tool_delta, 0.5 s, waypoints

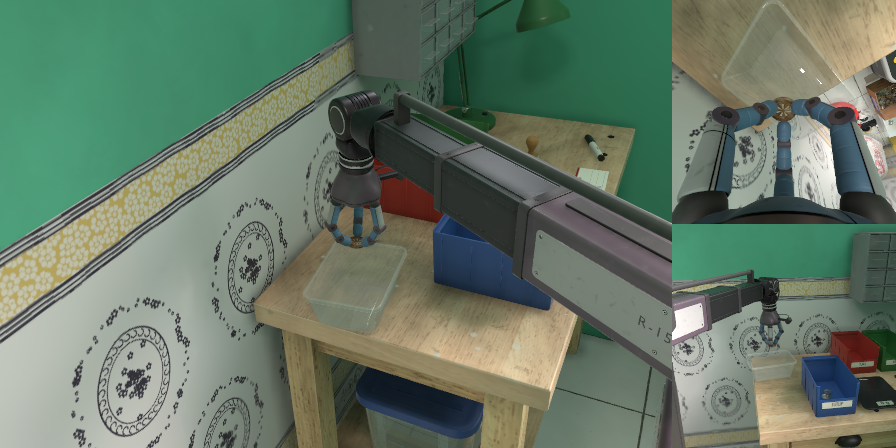R -4 654 1005, -4 100 8, -12 7 -99, 21, tips 0 -17 145, 16 9 145, -17 10 145. Camera 808, -3 53 85, 100 6 0

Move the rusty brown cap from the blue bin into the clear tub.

R497510583492506499485t500503499i496498498m505498498
